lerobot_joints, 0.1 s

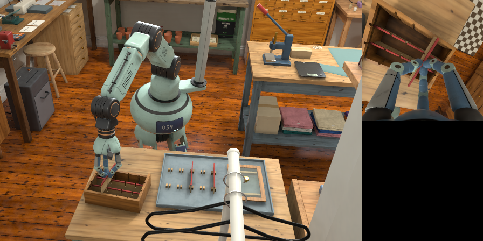R joints 38 35 77 13 48 77, 501 -384 93, 22 -9 -97, -52 -85 -4, 0, tips 0 -9 146, 6 5 144, -5 6 145. Torso joints 239. Base. Camera 1487 -476 988, -77 29 -56, 33 94 3
{"j1.pos": 38.5, "j2.pos": 34.9, "j3.pos": 77.0, "j4.pos": 12.7, "j5.pos": 48.0, "j6.pos": 76.8, "grip.pos": 0, "thumb_x.pos": 0.0, "thumb_y.pos": -8.7, "thumb_z.pos": 146.0, "index_x.pos": 6.0, "index_y.pos": 5.5, "index_z.pos": 144.3, "middle_x.pos": -4.6, "middle_y.pos": 5.5, "middle_z.pos": 144.7, "t1.pos": 238.8, "forward.pos": 0.0, "left.pos": 0.0, "turn_left.pos": 0.0}

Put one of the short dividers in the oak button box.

{"j1.pos": 38.6, "j2.pos": 35.0, "j3.pos": 77.1, "j4.pos": 12.8, "j5.pos": 47.8, "j6.pos": 76.6, "grip.pos": 9, "thumb_x.pos": 0.0, "thumb_y.pos": 11.0, "thumb_z.pos": 133.6, "index_x.pos": -13.7, "index_y.pos": -7.6, "index_z.pos": 129.3, "middle_x.pos": 14.7, "middle_y.pos": -9.0, "middle_z.pos": 128.7, "t1.pos": 238.8, "forward.pos": 0.0, "left.pos": 0.1, "turn_left.pos": 0.0}
